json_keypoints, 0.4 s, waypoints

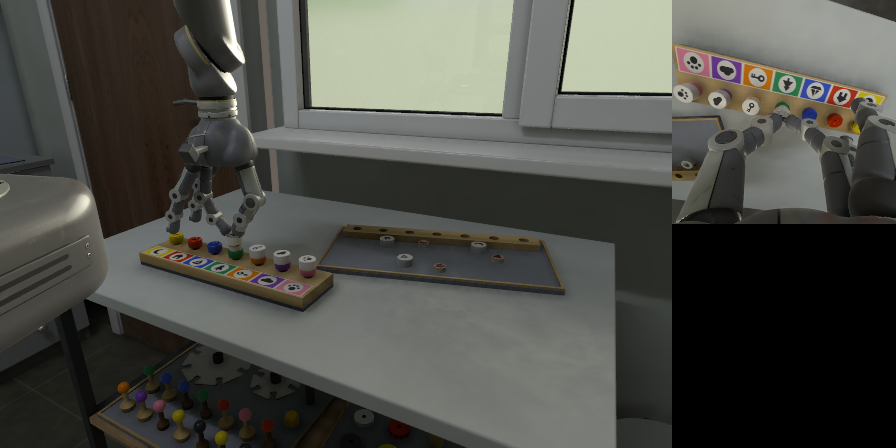R 522 17 91, 0 0 -100, 6 100 0, 3, tips 0 -15 176, 30 96 176, 0 12 179, -30 95 176. Base. Camera -116 -360 351, 90 27 -35, 28 -96 -2
{"arm": {"points": [521.7, 17.3, 211.2, 520.9, 5.6, 91.2, 522.4, 29.0, 91.2], "thumb": [0.0, -14.8, 176.3], "index": [30.3, 95.7, 176.1], "middle": [0.0, 11.9, 178.9], "ring": [-30.3, 94.6, 176.2]}, "base": [0.0, 0.0, 0.000]}

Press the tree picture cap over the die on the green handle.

{"arm": {"points": [522.1, 17.4, 189.1, 521.4, 7.4, 69.1, 522.6, 27.4, 69.1], "thumb": [0.0, 19.1, 155.4], "index": [30.3, 95.4, 176.2], "middle": [0.0, -38.0, 141.9], "ring": [-30.3, 94.0, 176.4]}, "base": [0.2, 0.0, 0.000]}
